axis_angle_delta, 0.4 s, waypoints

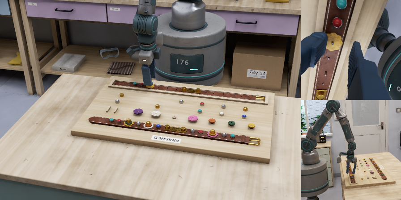R 345 -138 66, -20 3 -98, -97 16 20, 38. Camera 1890 63 888, -85 -11 -51, -11 99 -3

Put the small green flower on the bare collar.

position: 9.6 11.3 1.7; rotation: 0.33 0.94 0.02 1.4; gripper: 2.8
